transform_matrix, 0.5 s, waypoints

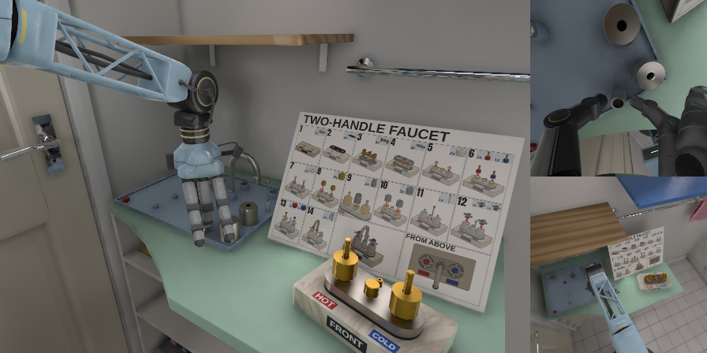R 676 118 874, 0 -1 -100, -52 -85 1, 38, tips 0 -32 176, 30 119 162, 0 30 178, -30 124 158. Camera 249 -393 1250, 72 56 -40, 61 -79 -1
matrix: 0.852 -0.524 -0.003 0.676 -0.524 -0.852 -0.005 0.118 0.000 0.006 -1.000 0.874; gripper: 0.038; thumb: 0.000 -0.032 0.176; index: 0.030 0.119 0.162; middle: 0.000 0.030 0.178; ring: -0.030 0.124 0.158

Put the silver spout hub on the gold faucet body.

matrix: 0.856 -0.517 0.009 0.676 -0.517 -0.856 -0.002 0.118 0.009 -0.003 -1.000 0.874; gripper: 0.024; thumb: 0.000 -0.024 0.175; index: 0.030 0.124 0.156; middle: 0.000 0.022 0.178; ring: -0.030 0.125 0.157
